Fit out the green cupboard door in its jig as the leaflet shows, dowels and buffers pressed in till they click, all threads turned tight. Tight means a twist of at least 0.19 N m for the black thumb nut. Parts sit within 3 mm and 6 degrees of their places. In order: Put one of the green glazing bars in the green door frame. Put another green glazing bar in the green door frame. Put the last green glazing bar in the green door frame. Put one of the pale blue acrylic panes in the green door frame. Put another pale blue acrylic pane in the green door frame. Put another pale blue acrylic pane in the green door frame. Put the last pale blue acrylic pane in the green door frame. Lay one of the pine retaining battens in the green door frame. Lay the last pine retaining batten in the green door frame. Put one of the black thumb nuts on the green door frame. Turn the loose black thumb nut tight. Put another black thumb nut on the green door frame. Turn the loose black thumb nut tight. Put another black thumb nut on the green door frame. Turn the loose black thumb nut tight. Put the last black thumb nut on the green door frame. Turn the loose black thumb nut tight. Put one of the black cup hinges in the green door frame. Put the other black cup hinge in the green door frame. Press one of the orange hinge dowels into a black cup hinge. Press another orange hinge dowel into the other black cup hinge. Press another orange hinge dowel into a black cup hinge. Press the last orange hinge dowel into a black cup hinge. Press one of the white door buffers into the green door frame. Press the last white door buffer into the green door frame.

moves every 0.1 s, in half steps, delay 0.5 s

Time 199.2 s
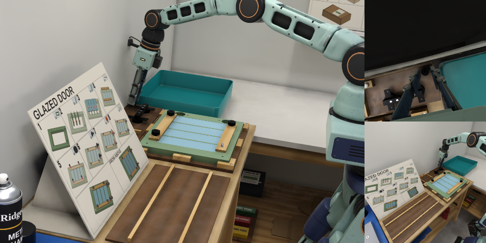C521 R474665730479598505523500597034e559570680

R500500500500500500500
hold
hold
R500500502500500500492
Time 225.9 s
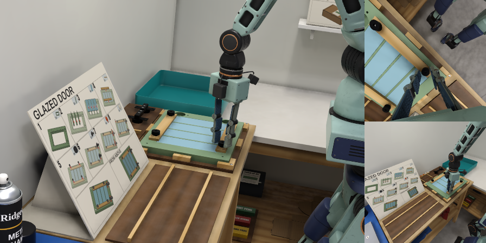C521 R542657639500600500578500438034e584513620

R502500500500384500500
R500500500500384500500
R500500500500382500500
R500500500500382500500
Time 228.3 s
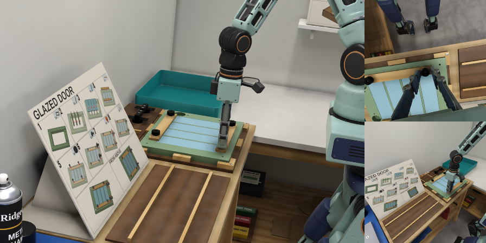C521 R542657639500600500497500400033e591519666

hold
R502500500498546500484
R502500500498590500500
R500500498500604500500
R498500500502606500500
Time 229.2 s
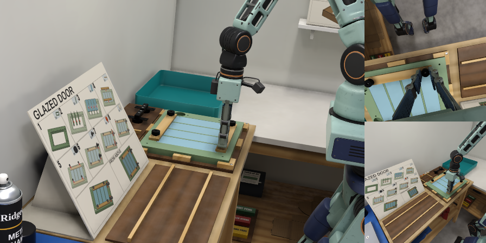C521 R543657639500600499473499404024e592519666

R498498502500606500500
R498498502500606498500
R498498502500606498500
R500498502502604498500
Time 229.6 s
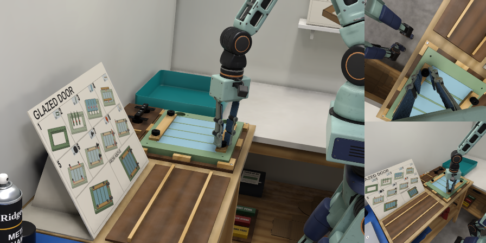C521 R542658639500600499412499452024e590516657

R500498500502606498500
R500498500500606500500
R500498500500604500500
R500498500500604500500
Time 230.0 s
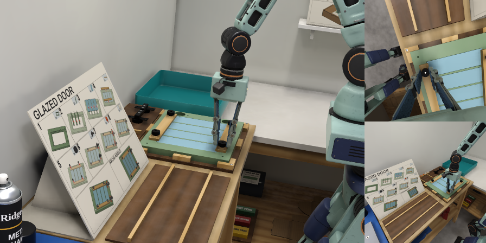C521 R542658639500600499405500531024e589514649

R500498500500606500500
R500498500500602500500
R500498500500576500500
R500498500498552500500
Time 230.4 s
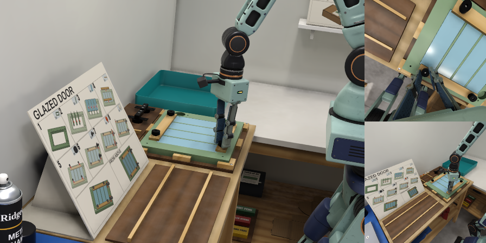C521 R542658639500600500456500590024e588512642

R500498500498542500500
R500498500500540500500
R500498498500540500500
R500498498500540500500
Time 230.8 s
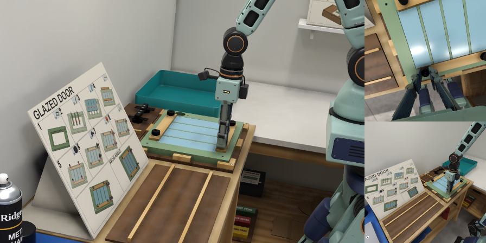C521 R542658639500600500531500595024e587512636

R500498498500538500500
R500498498500538500500
R500498498500540500500
R500498498500540500500
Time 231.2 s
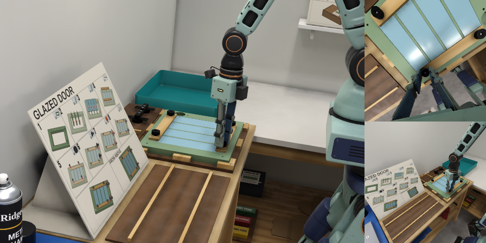C521 R542658640500600500561500579024e586512633

R500498500500540500500
R500498500500540500500
R500498500500530500500
R500500500500500500500
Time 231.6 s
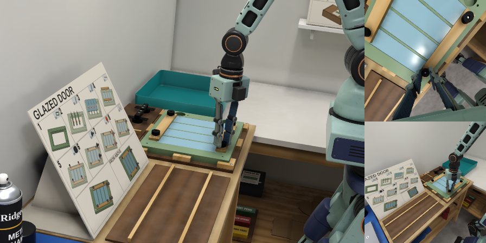C521 R542658640500600500582500557024e586512631

hold
hold
hold
hold
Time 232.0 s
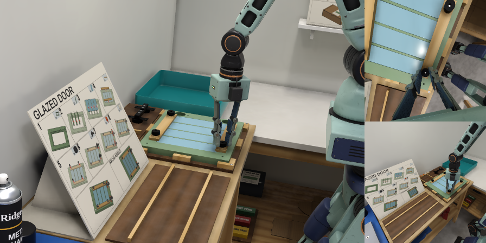C521 R542658639500600500595500532024e586512629

R500500500500502500500
R500500500500518500500
R500500500500534500500
R500500500500528500500
R500500500500512500510
hold
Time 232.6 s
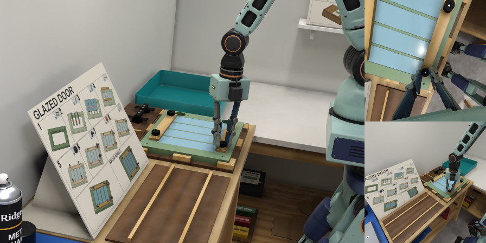C521 R542658639500600500594500534023e586512629

hold
hold
hold
hold
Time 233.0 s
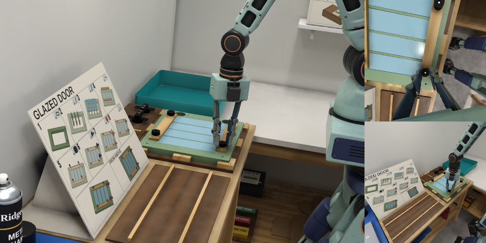C521 R542658639500600500598500520024e586512627

R497482505500502500492
R488468512
R461476536500506500500
R434494560500512500500
R424502572500514500500
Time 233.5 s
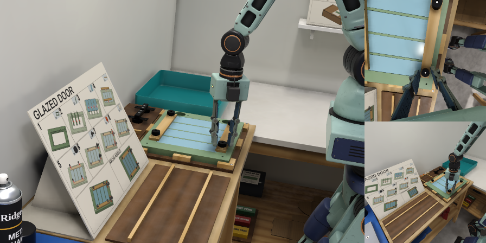C521 R542658639500600500598500518034e586512627

R424500572500514500500
R422500572500516500500
R422502572500516502500
R422500572500514502500
